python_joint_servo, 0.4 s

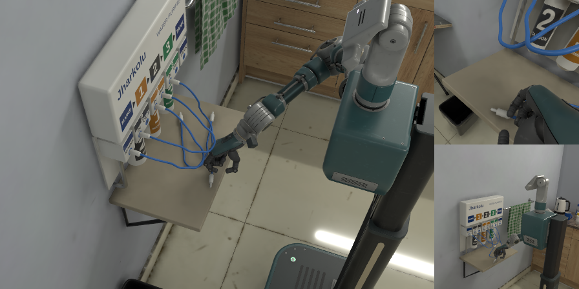R joints 25 50 -66 118 23 -45 62, 403 -34 34, -11 34 -93, 96 28 -1, 12, tips 18 28 107, 17 66 108, 7 44 74, -10 40 66, -21 39 60. Torso joints 757. Camera 102 869 1436, 20 -57 -80, -94 -34 1
arm.servo_j([0.435, 0.866, -1.145, 2.052, 0.406, -0.779, 1.078])
arm.gripper.move(0.012)
arm.move_thumb(0.018, 0.028, 0.107)
arm.move_index(0.017, 0.066, 0.108)
arm.move_middle(0.007, 0.044, 0.074)
arm.move_ring(-0.010, 0.040, 0.066)
arm.move_little(-0.021, 0.039, 0.060)
torso.move(0.757)

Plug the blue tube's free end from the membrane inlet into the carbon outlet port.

arm.servo_j([0.497, 0.819, -1.159, 1.935, 0.479, -0.736, 1.001])
arm.move_thumb(0.018, 0.027, 0.107)
arm.move_middle(0.007, 0.043, 0.074)
arm.move_little(-0.021, 0.039, 0.059)
